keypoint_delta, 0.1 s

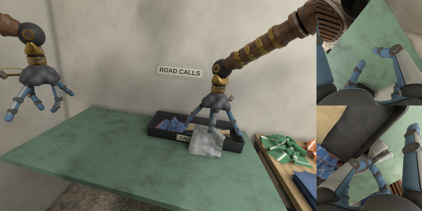R 274 364 664, -2 100 -8, -25 -8 -96, 2, tips 0 -5 178, 127 0 173, -4 16 178, -116 0 177. L -456 278 620, 0 100 0, -97 0 22, 40, tips 0 30 179, 146 0 158, 0 -29 179, -146 0 157. Base. Camera 485, 2 36 93, 100 -6 0

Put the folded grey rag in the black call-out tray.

R502508509499499496502500505t500509495i503500498m504487492r500500500 L500500500496500500504500498t500499500i500500500m500500500r500500500 B500500500
